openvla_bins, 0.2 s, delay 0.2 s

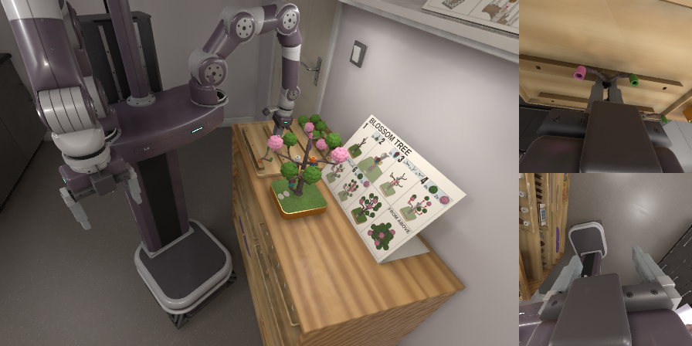R -308 74 554, -6 76 65, -71 42 -56, 94. L 74 -158 1205, -22 77 60, 25 64 -73, 13. Base. Camera 701, 6 -76 -65

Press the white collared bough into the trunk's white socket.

128 128 128 128 128 128 255 128 126 126 128 128 128 0 128 128 128
